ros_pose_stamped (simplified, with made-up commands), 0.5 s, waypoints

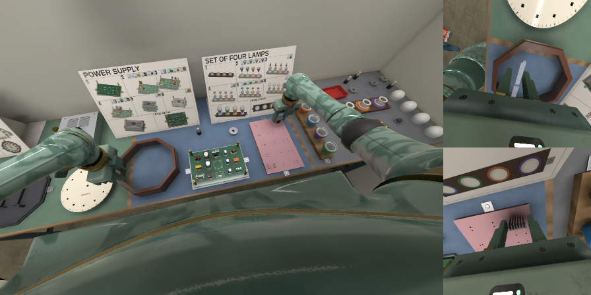R 502 -394 27, 0 0 -100, 0 -100 0, 42. L 328 305 110, -1 1 -100, 100 1 -1, 23. Base. Camera 102 -13 628, 44 -9 -89, -21 -98 0
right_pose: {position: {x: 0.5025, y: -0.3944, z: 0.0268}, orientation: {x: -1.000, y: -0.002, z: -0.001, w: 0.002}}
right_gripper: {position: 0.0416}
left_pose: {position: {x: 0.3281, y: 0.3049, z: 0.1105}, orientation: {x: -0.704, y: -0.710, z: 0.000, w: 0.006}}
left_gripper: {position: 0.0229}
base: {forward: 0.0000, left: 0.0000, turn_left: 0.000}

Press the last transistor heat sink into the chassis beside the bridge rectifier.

right_pose: {position: {x: 0.5014, y: -0.3952, z: 0.0351}, orientation: {x: -1.000, y: -0.002, z: -0.003, w: 0.000}}
right_gripper: {position: 0.0202}
left_pose: {position: {x: 0.3279, y: 0.3051, z: 0.1104}, orientation: {x: -0.704, y: -0.710, z: 0.000, w: 0.006}}
